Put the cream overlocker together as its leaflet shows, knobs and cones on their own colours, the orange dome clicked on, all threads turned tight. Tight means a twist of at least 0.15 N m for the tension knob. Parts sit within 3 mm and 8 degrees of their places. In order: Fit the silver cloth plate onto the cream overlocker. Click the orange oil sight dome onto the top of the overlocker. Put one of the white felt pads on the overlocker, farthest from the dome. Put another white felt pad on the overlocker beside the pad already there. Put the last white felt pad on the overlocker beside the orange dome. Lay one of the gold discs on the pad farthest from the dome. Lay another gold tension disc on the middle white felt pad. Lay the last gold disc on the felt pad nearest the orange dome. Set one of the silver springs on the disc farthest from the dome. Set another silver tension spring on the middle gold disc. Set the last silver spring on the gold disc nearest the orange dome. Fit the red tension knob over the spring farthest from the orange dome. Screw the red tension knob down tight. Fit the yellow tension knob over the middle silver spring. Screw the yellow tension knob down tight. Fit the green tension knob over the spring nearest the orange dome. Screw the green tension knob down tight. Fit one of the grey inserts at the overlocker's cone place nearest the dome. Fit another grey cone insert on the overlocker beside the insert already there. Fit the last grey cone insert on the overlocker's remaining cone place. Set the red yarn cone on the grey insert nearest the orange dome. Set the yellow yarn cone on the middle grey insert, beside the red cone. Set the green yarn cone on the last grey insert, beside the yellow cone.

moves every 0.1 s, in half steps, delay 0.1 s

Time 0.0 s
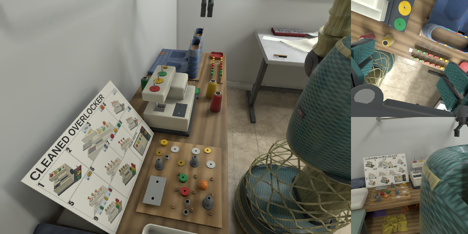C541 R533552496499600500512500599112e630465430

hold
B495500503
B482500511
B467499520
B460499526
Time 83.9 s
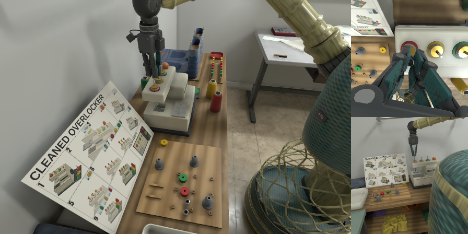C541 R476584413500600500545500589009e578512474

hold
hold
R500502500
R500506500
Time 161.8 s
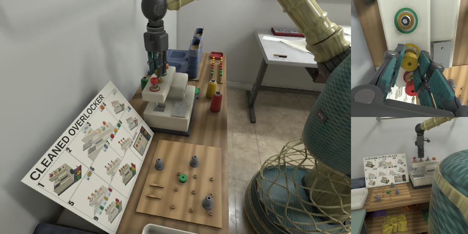C541 R479589428499600500581501441026e585505478

hold
R500502500501494498510
R501502498501480498500e495510511
R501502498500444500500
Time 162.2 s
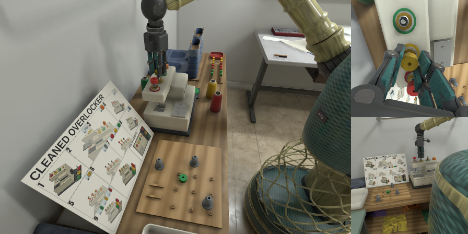C541 R479590428500600501584500445037e585506478

R500500500500408500500e490530539
R500500500500392500500
R500500500498388499500e487538540
R501500498498388499500e486540537
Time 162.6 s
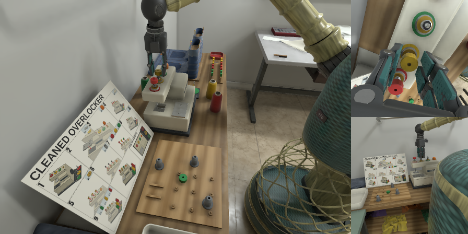C541 R479590428500600500599500516036e582513486

R500498500500390500500
R498498499500388500500e488536528
R500498497500388500500
R500502500500388500500e488536528
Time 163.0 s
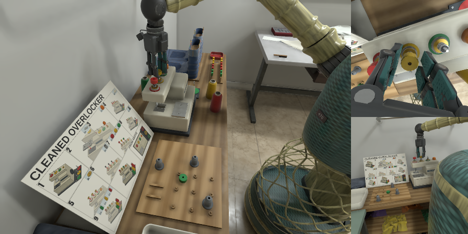C541 R478589428500600500555500584036e580520492

R500502500500390500500
R500500500500392500500e489534522
R501500498500392500500
R501500498500392500500e490532518
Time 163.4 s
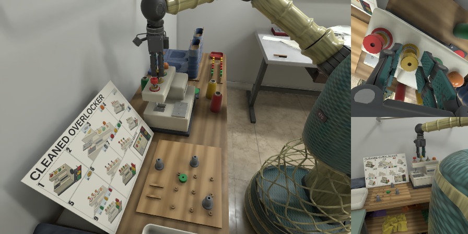C541 R478590428500600500477500597036e577527497

R501500498500394500500
R500500500500394500500e491528513
R500500500500394500500
R500500500500394500500e492528511
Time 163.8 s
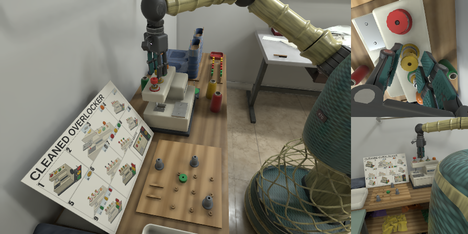C541 R478590428500600500415500552036e576533500

R501500498500394500500
R501500498500394500500e490528510
R501498498500394500500
R501500498500394500500e491528509
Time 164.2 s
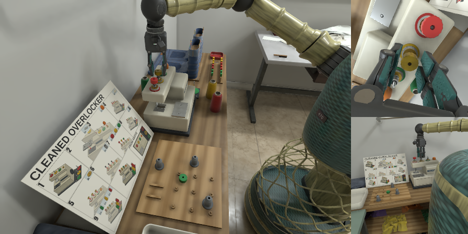C541 R479590428500600500403500476036e574538502

R500500500500394500500
R500502500500394500500e494522505
R500498500500394500500
R501498498500394500500e494522505
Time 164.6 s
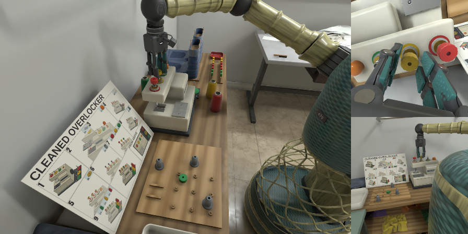C541 R479590428500600500448500415036e572543503

R501500498500394500500
R500500500500398500500e494522505
R500500500500416500500
R500500500500440500500
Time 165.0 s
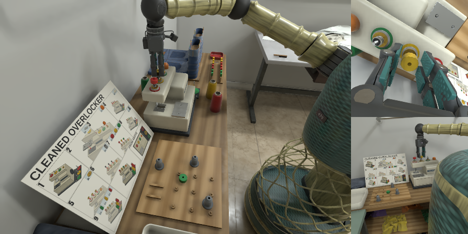C541 R479590428500600500517500402036e571547504

R500498497500470500500
hold
hold
R500500500500500500500
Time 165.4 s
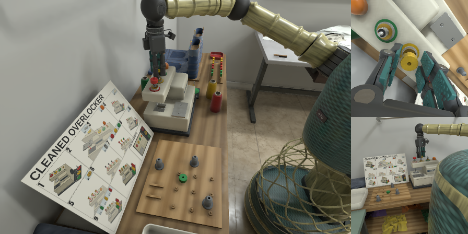C541 R479590428500600500531500405036e571547504

hold
hold
R501500498500500500485
hold
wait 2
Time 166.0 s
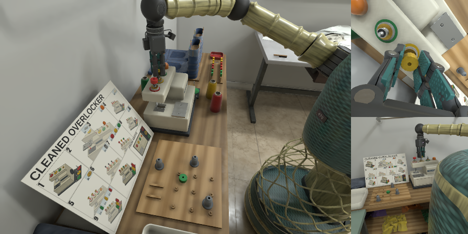C541 R479590428500600500531500405027e571547504

R501500498500508500500
R501500498500528500494e502500501
R501500498500554500500
R500500500500578500500e504486498
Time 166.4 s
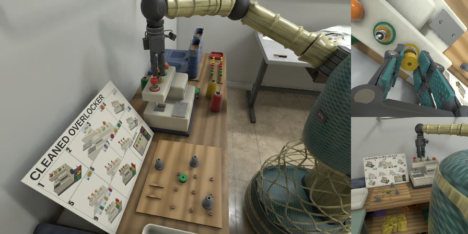C541 R479590428500600500510500401027e571546504

R501500498500596500500e504486498
R501500498500602500500
R501500498500602500500e505482496
R501500498500604500500
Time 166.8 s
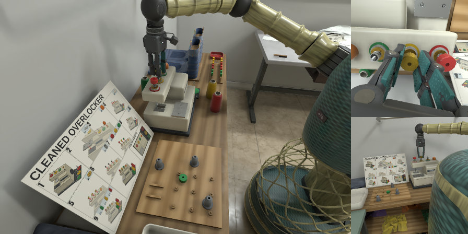C541 R479590428500600500442500419027e572543503

R500500500500604500500e506480495
R501500498500604500500
R501500498500608500500e506478492
R501500498500608500500e504478491
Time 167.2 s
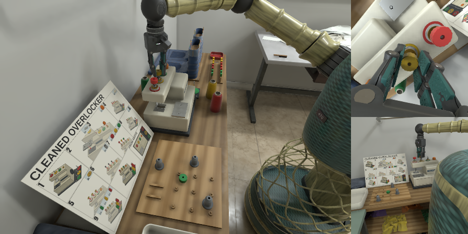C541 R479590428500600500401500484027e574538501

R501500498500608500500e506478492
R501500498501608498500
R501500498501608498500e506474487
R501500498500610500500
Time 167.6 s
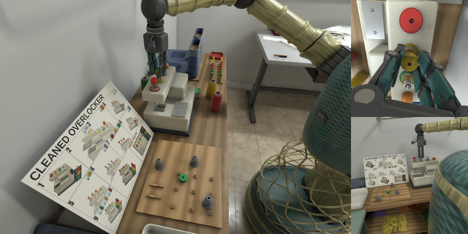C541 R479590428500600500420500559027e576532499

R501500498500610500500e508476489
R501500498500608500500
R501500498500608500500e509474484
R501500498500608500500
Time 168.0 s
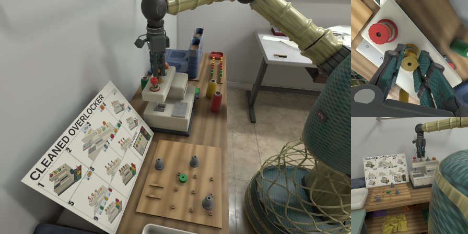C541 R479590428499600500487500599026e578526496

R501500498498608499500e508472481
R501500498500608500500e508472481
R501500498500608500500
R501500498500608500500e510468475
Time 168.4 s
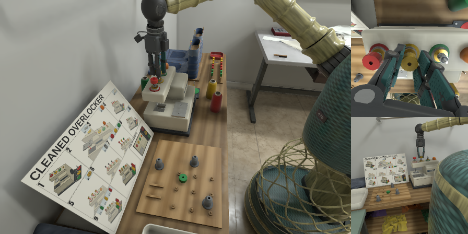C541 R479590428499600500562500578026e580520492

R501500498500610500500
R501500498500610500500e510468472
R501500498500608500500
R501500498500608500500e510466468
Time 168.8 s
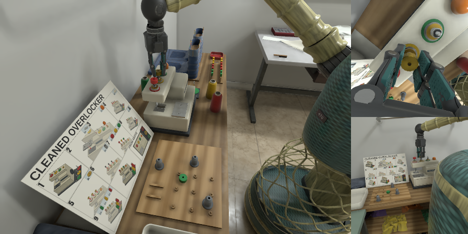C541 R479590428499600500600501509026e582513486

R501500498500606500500
R501500498500590500500e510472468
R501500498500566500500
R500500500500538500500
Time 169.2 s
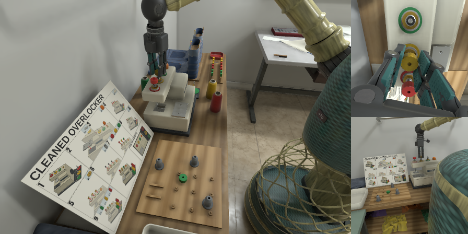C541 R479590428499600500584500446026e585507479

hold
hold
R500498500500494500510
R501498498500482500509
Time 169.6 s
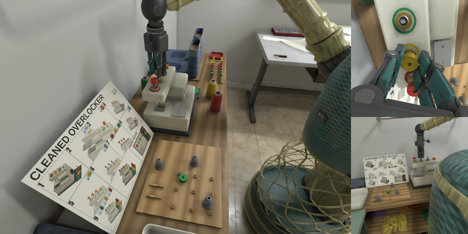C541 R478590428499600500582501442030e585506479

R501500498500446500500e493520524
R500500500500410500500
R499500502500392500500e487538540
R500498500500388500500
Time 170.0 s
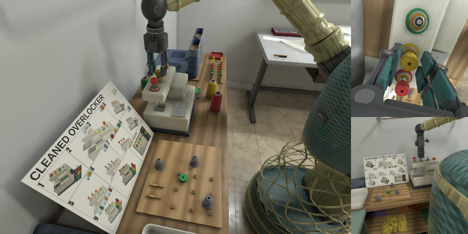C541 R479590428499600500600501495036e583511485

R501500498500388500500e486538534
R501500498500388500500
R500502500500388500500e487536530
R500500500500388500500e485538528
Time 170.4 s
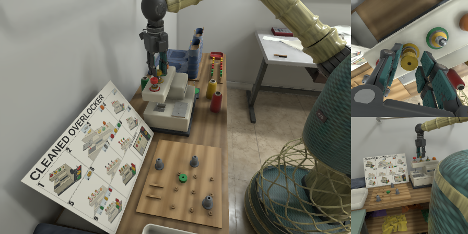C541 R479590428499600500571500571036e580519491

R501500498500388500500
R501500498500390500500e488534521
R501498498500392500500
R498500499500392500500e489532516
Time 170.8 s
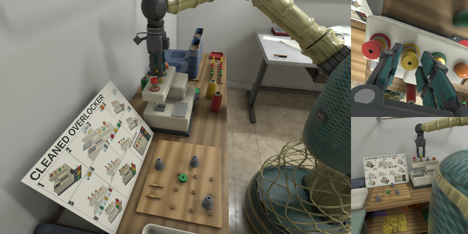C541 R479590428500600500497500600036e578526496

R500500500500392500500
R501500498500394500500e490530515
R501500498500394500500
R500500500500394500500e490528510
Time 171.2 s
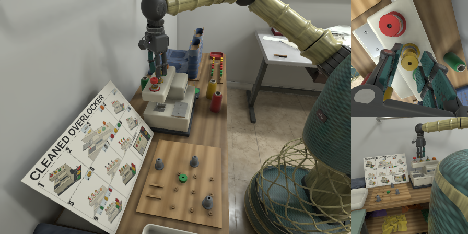C541 R479590428500600500427500568036e576532499

R500500500500394500500
R500500500500394500500e490528510
R500498497500394500500
R501500498500394500500e491526509
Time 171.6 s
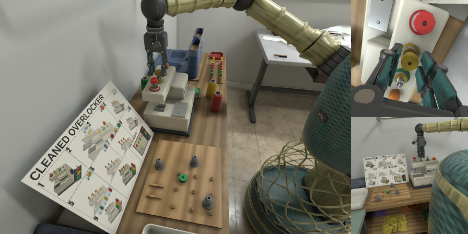C541 R479590428500600500400500496036e574537501

R501500498500394500500
R500500500500394500500e494524508
R500500500500394500500
R500500500500394500500e495522507
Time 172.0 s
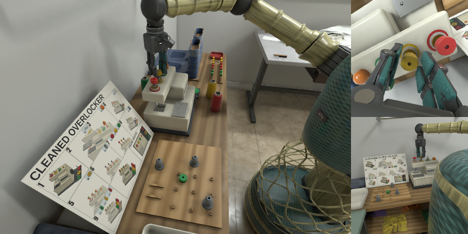C541 R479590428500600500432500426036e573542503

R501500498500392500500
R500500500500394500500e494524505
R500498500500400500500
R500500500500416500500e495518504
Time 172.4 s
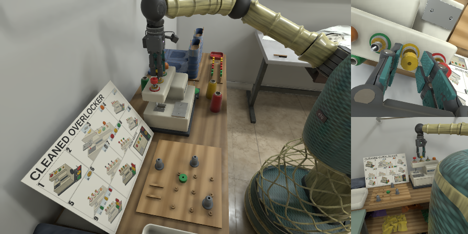C541 R479590428500600500503500400036e571546504

R500500497500440500500
R500500497500470500500
R501500498
hold
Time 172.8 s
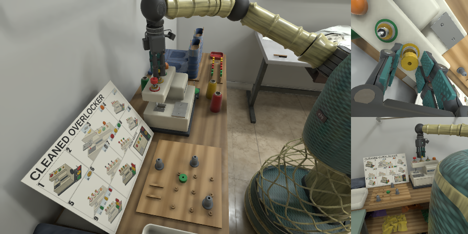C541 R478590428500600500531500405036e571548504

hold
R501500498500500500485
hold
hold
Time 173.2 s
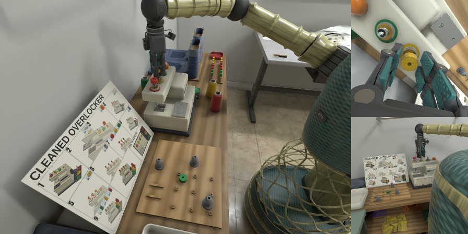C541 R479590428500600500531500405027e571548504

hold
R500498500500506500500
R500498500500528500500
R500498500500554500500e503494500
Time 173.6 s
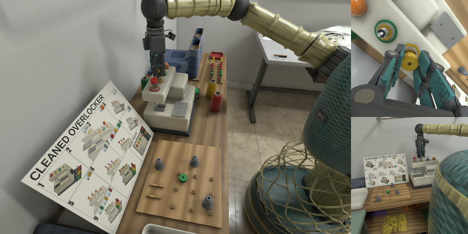C541 R479590428500600500522500403026e571547504

R501498498500580500500
R501498498500596500500e505482496
R501498498500602500500e506486499
R500498500500602500500
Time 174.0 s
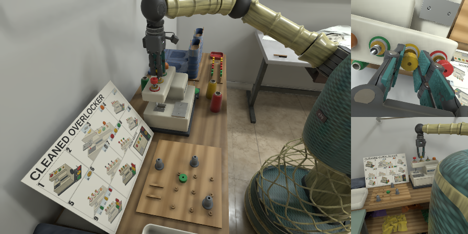C541 R479590428500600500458500409026e572544503

R500498500500602500500e508480496
R500498500500604500500
R500498500500606500500e508478496
R501498498500608500500
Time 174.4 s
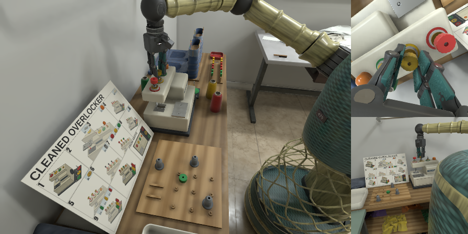C541 R479590428500600500407500464026e573540502

R501498498500608500500e507478493
R501498498500608500500
R501498498500608500500e507476490
R501498498500608500500
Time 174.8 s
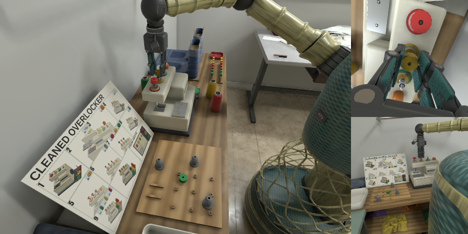C541 R479590428500600500409500542026e575534500

R501498498500608500500e507476490
R501498498501608498500
R501498498501608498500e508474486
R501498498500610500500
